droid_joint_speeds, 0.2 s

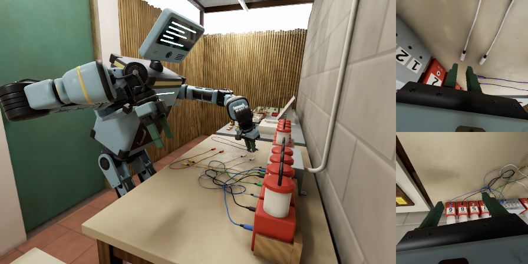R joints 140 94 -98 133 90 -82 26, 394 -393 228, 40 10 -91, -25 97 0, 90. L joints 110 15 -97 77 66 -95 122, 597 130 69, 22 37 -90, -85 52 1, 21. Torso joints 425. Base. Camera 728 -930 413, -37 90 -25, 92 39 3

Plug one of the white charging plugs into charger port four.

[0.01, 0.03, 0.01, 0.01, 0.01, 0.00, -0.03, 0.18, 0.00, 0.00, 0.00, 0.01, 0.00, 0.00, 0.01, 0.81, 0.000, 0.000, 0.000, 0.00]
